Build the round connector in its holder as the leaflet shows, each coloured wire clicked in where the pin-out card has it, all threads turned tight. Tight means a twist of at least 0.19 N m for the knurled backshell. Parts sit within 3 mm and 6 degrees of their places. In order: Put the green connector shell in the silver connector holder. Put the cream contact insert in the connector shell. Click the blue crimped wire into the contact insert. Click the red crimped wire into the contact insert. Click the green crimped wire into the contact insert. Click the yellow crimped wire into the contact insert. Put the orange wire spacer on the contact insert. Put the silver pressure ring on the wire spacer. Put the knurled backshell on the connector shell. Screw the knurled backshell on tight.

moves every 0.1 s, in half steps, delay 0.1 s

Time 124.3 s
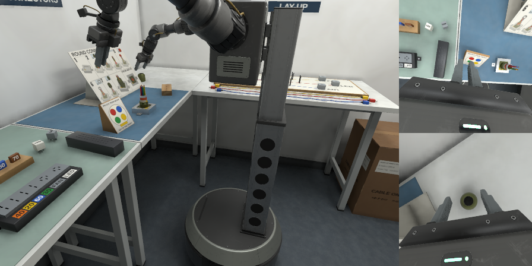C527 R393590675451582531554500584068e485516638 L412544464462591514535500594013e452466396

hold
R500518500
R500536502500502500500
R500554502
R500558502
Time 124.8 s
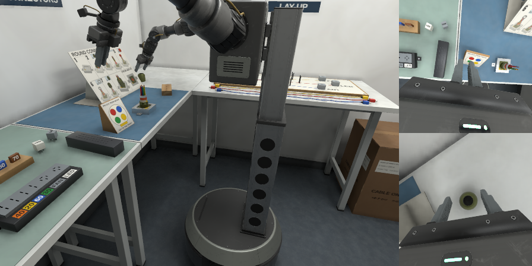C527 R393595675452582532555500584068e483520636 L412543464462591514535500594013e452466396

R500556502
R500546502
R500526500
hold
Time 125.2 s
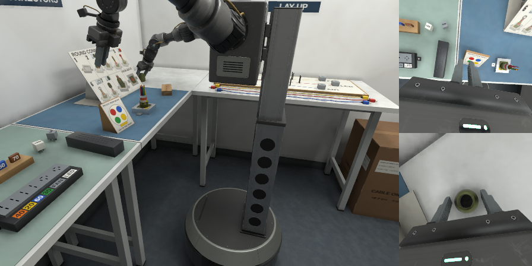C527 R393606675452582532555500583068e482527633 L412543464462591514535500594013e452466396

hold
R500500500500500500460
R500500500500500500460
R500500500500500500460
